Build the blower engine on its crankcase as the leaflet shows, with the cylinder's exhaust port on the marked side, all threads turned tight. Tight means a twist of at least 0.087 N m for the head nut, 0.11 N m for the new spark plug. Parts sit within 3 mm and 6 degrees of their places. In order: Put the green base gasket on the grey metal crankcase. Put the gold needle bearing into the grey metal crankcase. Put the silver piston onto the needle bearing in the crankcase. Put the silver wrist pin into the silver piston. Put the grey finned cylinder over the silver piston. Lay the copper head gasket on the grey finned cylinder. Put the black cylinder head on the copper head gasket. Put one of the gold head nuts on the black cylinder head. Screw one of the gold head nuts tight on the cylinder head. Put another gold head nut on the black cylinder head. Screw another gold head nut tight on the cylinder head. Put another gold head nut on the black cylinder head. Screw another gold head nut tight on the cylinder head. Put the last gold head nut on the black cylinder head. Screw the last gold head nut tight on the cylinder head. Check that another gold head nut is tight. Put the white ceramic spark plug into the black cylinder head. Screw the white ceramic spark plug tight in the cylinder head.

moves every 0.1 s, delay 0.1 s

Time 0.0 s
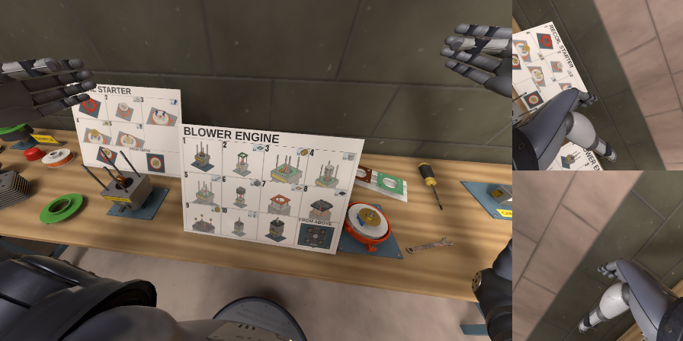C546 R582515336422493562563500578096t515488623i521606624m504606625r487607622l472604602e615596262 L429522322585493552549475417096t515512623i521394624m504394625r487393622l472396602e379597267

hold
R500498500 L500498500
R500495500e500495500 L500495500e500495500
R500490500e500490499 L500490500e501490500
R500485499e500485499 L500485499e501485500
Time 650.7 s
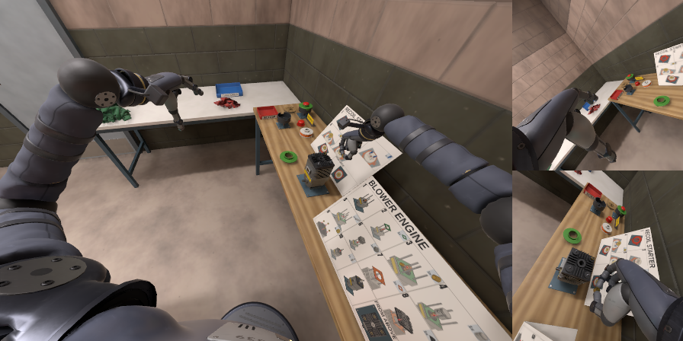C546 R583615377498599487504513599000t517535606i519555608m507545563r490542556l478542551e610567282 L453559365517588544469547417096t515513623i524394624m506394626r490460566l478461560e382579294

R466521519510500499500e484510510
R478517513507500500500e488507507
R490514506504501500500
R497514502
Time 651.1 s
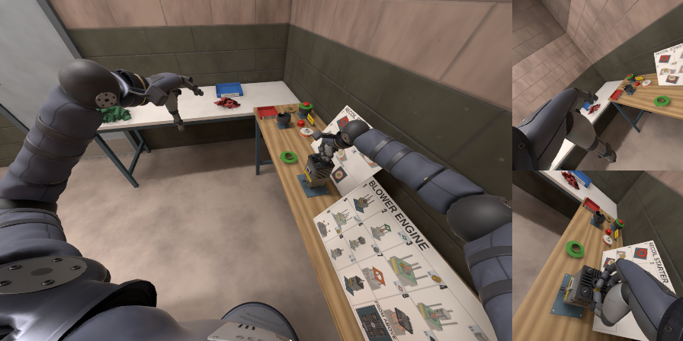C546 R570624384500600499504501600000t517535606i519555608m507545563r490542556l478542551e603572286 L453560365517588544469547417096t515513623i524394624m506394626r490460566l478461560e382579293

R498513500
R499508500
hold
R500500500
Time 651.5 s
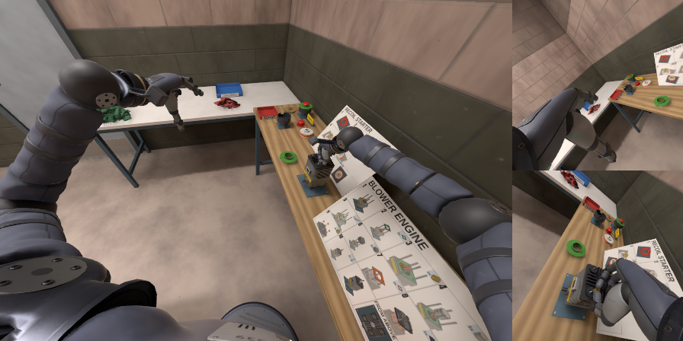C546 R570629385500600500505500600000t517535606i519555608m507545563r490542556l478542551e601575287 L453560365517588544469547417096t515513623i524394624m506394626r490460566l478461560e382579293

Ri501495497
hold
hold
hold
R500504500500499499500
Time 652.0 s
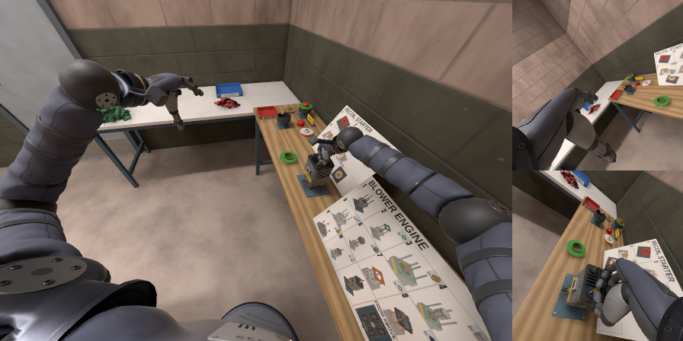C546 R569629385500600500505500600000t517535606i519555608m507545563r490542556l478542551e601575287 L453560365517588544469547417096t515513623i524394624m506394626r490460566l478461560e382579293

R500507500
R500508500
R501506500
R500505500
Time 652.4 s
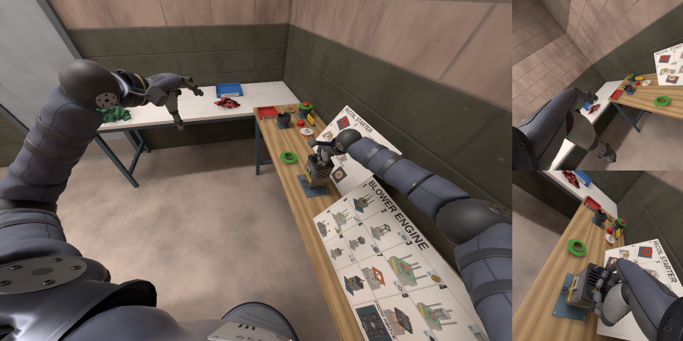C546 R570631385501600500504500600000t517535606i519555608m507545563r490542556l478542551e600576287 L453560365517588544469547417096t515513623i524394624m506394626r490460566l478461560e382579293

R500504500
hold
hold
Rm500500501r500500501
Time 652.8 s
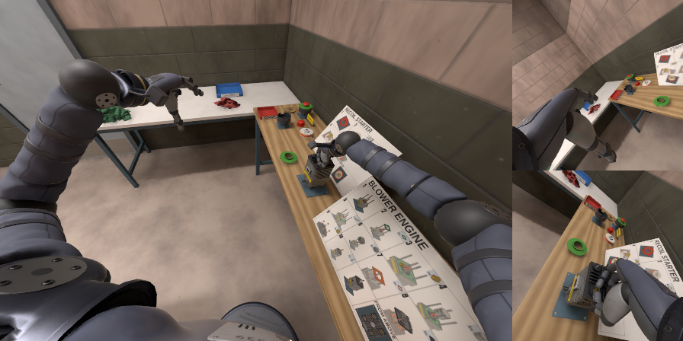C546 R570633385501600500504500600001t517534606i519555608m507545563r490542556l478542551e600577287 L453560365517588544469547417096t515513623i524394624m506394626r490460566l478461560e382579294

Rt500500499i500502499m500500502l500500501
Rt500498500i501505500r500499502l500499502
Rt498498500i502504500m500500503r500499502
Rt495499500i505501500r500499502l501499502
Rt493501500i507498500m500500502r500500502l501500502
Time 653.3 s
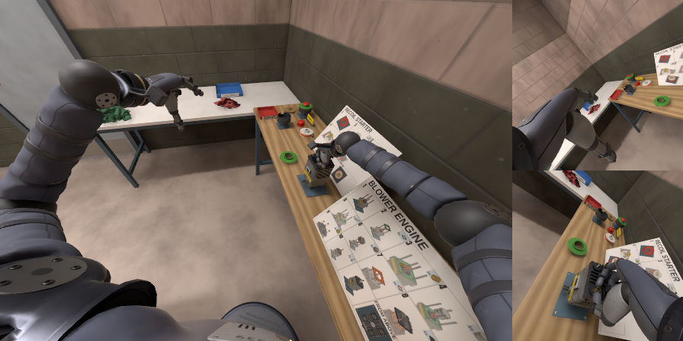C546 R570633385501600500504500600005t516533606i521559607m507545565r490541558l478541553e600577287 L453560365517588544469547417096t515513623i524394624m506394626r490460566l478461560e382579294

Rt492502500i506497500m500500502r500500502
Rt496503500i502496500
Rt501505499i498494499r500500501l500500501
Rt505507499i496492498r500500501
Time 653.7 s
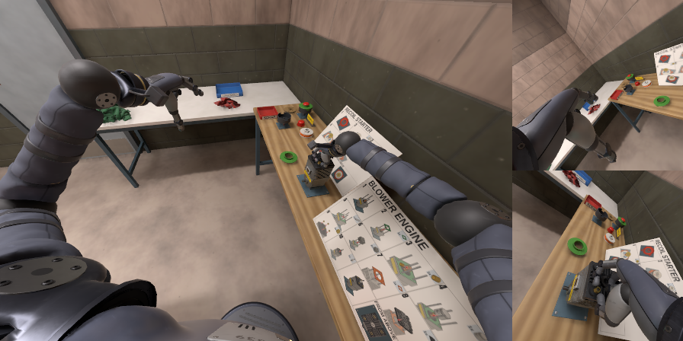C546 R570633385501600500504500600001t508535606i527556607m507545568r490541560l479541555e600577287 L453560365517588544469547417096t515513623i524394624m506394626r490460566l478461560e382579293

Rt506506499i496493498m500500501
Rt505504499l500500501
hold
Rt505504498i496496497r500500501
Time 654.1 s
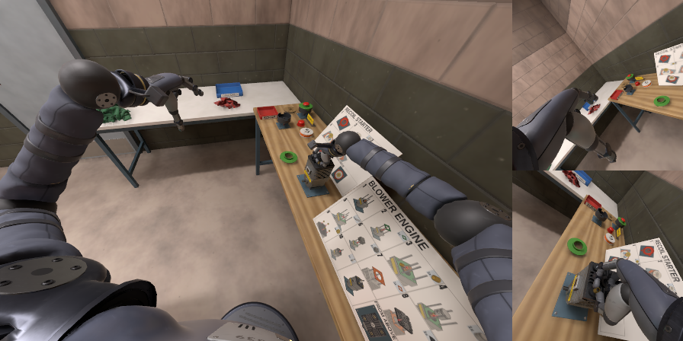C546 R570633385501600500504500600000t511537607i525553608m507545568r490541561l478541556e600577287 L453560365517588544469547417096t515513623i524394624m506394626r490460566l478461560e382579293

Rt505504498
Rt506504497
Rt506505497i498495497
Rt506505497i498495497
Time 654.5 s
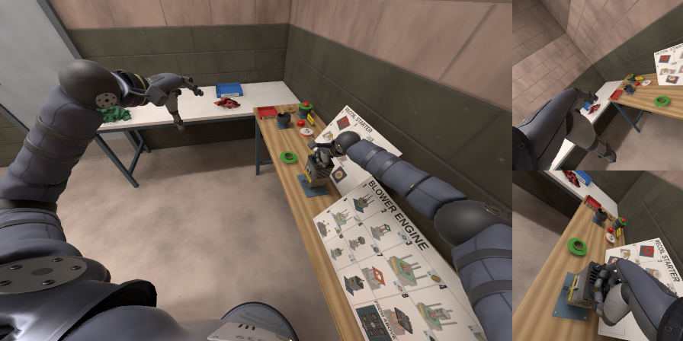C546 R570633385501600500504500600000t515536607i521555608m507545569r490541562l478541556e600577287 L453560365517588544469547417096t515513623i524394624m506394626r490460566l478461560e382579293

Rm500500501
Rt502499500i499501500
Ri500503499
Rt501498499i499505499
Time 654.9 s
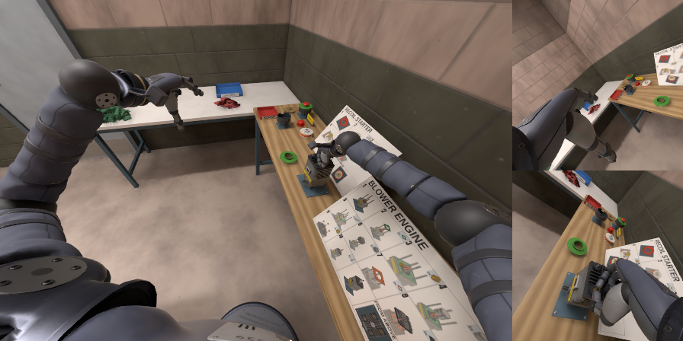C546 R570633385500600500504500600001t518534607i519556608m507545569r490541562l478541556e600577287 L453560365517588544469547417096t515513623i524394624m506394626r490460566l478461560e382579294

Rt500498499i500504499
Rt496499499i503502500
Rt492500500i507499500
Rt491502500i509497500
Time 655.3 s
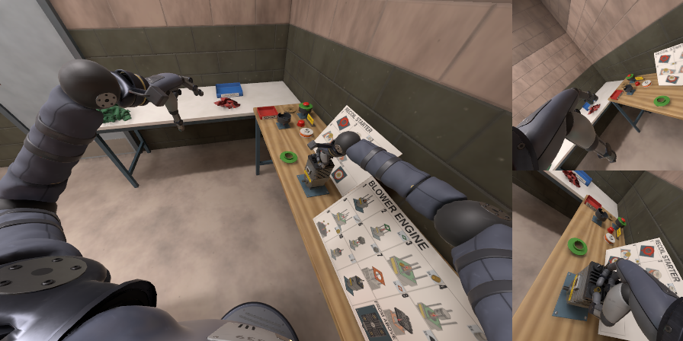C546 R570633385500600500504500600005t516532606i520560607m507545569r490541562l478541556e600577287 L453560365517588544469547417096t515513623i524394624m506394626r490460566l478461560e382579293

Rt494502500i506496500
Rt499504500i501494500
Rt503507499i496493498
Rt505508498i495492497
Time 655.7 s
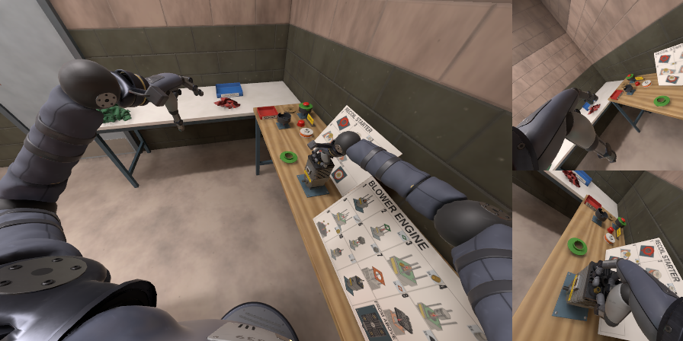C546 R570633385501600500504500600000t510535606i527555608m507545569r490541562l478541556e600577287 L453560365517588544469547417096t515513623i524394624m506394626r490460566l478461560e382579293

Rt505505499
Ri497495498
Rt505503498
Rt505504498i496496497
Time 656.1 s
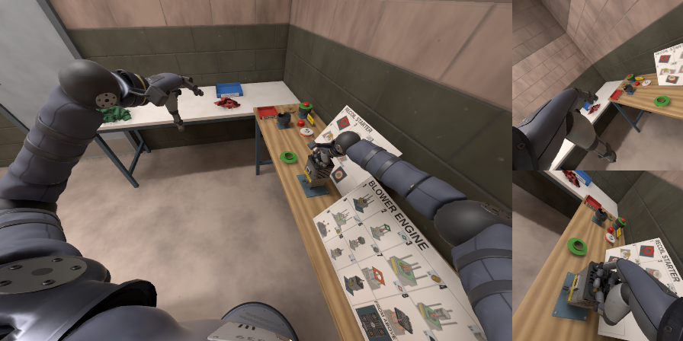C546 R570633385501600500504500600000t512537607i524554608m507545569r490541562l478541556e600577287 L453560365517588544469547417096t515513623i524394624m506394626r490460566l478461560e382579293

Rt506504497
hold
Rt505505497i498495497
Rt504506497
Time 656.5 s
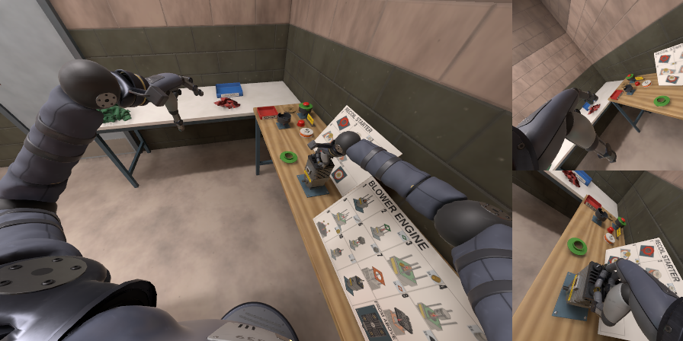C546 R570633385501600500504500600000t516535607i521555608m507545569r490541562l478541556e600577287 L453560365517588544469547417096t515513623i524394624m506394626r490460566l478461560e382579293

Rt504506497
Rt502499500i500502500
Rt502498500i500505500
Rt501497499
